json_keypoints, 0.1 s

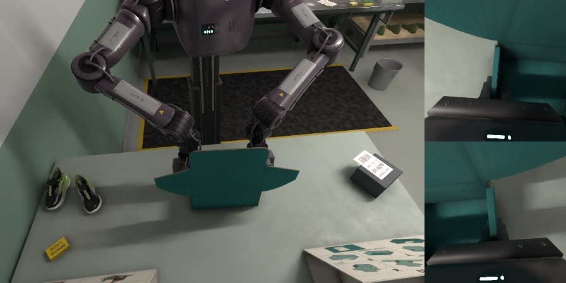R 497 -214 49, 26 -7 -96, -22 -98 1, 9. L 546 7 64, 29 -6 -96, -22 -97 -1, 15. Base. Camera 974 -270 839, -63 18 -75, 28 96 -1
{"right": {"points": [465.4, -206.4, 164.5, 500.2, -199.8, 48.9, 493.7, -228.6, 49.0]}, "left": {"points": [512.0, 14.7, 178.7, 542.6, -9.5, 63.9, 550.3, 24.3, 64.0]}, "base": [0.0, 0.0, 0.000]}

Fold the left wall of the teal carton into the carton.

{"right": {"points": [464.1, -205.9, 159.8, 500.8, -200.5, 44.8, 494.7, -227.3, 44.9]}, "left": {"points": [512.6, 18.1, 169.1, 544.1, -2.4, 54.3, 550.1, 24.9, 54.4]}, "base": [0.0, 0.1, 0.001]}
